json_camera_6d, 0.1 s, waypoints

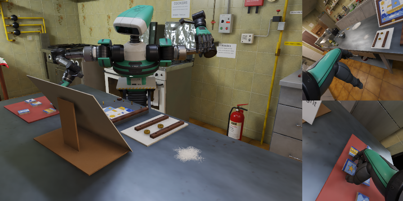R -498 27 1263, 1 95 32, -68 24 -70, 36, tips 15 12 124, 15 82 125, 7 44 74, -10 40 66, -22 39 60. L 266 -273 1237, 2 98 18, -3 -18 98, 96, tips 15 12 123, 21 -106 124, 4 -106 125, -13 -107 122, -28 -104 102. Base. Camera 468, -1 -94 -34
{"right": {"position": [-0.498, 0.027, 1.263], "rotation": [0.735, 0.213, -0.644, -0.678, 0.239, -0.695], "gripper": 0.036, "thumb": [0.015, 0.012, 0.124], "index": [0.015, 0.082, 0.125], "middle": [0.007, 0.044, 0.074], "ring": [-0.010, 0.040, 0.066], "little": [-0.022, 0.039, 0.060]}, "left": {"position": [0.266, -0.273, 1.237], "rotation": [-0.999, 0.020, -0.026, -0.030, -0.182, 0.983], "gripper": 0.096, "thumb": [0.015, 0.012, 0.123], "index": [0.021, -0.106, 0.124], "middle": [0.004, -0.106, 0.125], "ring": [-0.013, -0.107, 0.122], "little": [-0.028, -0.104, 0.102]}, "base": [0.000, 0.000, 0.000]}

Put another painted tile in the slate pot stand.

{"right": {"position": [-0.499, 0.030, 1.265], "rotation": [0.728, 0.222, -0.648, -0.685, 0.233, -0.690], "gripper": 0.018, "thumb": [0.016, 0.018, 0.124], "index": [0.015, 0.077, 0.125], "middle": [0.007, 0.044, 0.074], "ring": [-0.010, 0.040, 0.065], "little": [-0.021, 0.040, 0.059]}, "left": {"position": [0.266, -0.273, 1.235], "rotation": [-0.999, 0.020, -0.031, -0.035, -0.196, 0.980], "gripper": 0.096, "thumb": [0.015, 0.012, 0.123], "index": [0.021, -0.106, 0.124], "middle": [0.004, -0.106, 0.125], "ring": [-0.013, -0.107, 0.122], "little": [-0.028, -0.104, 0.102]}, "base": [0.000, 0.000, 0.001]}
